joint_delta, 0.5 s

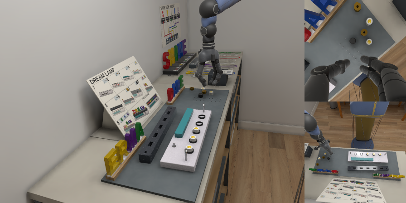R joints 114 61 -124 127 -73 1 -68, 575 -369 972, -1 0 -100, -75 -66 0, 27, tips 0 -26 176, 15 24 178, -15 24 178. Torso joints 752. Base. Camera 373 836 1392, 37 -84 -39, -92 -37 -9

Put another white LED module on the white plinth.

R486567472451504469387501t500500500i500500500m500500500 B500500500
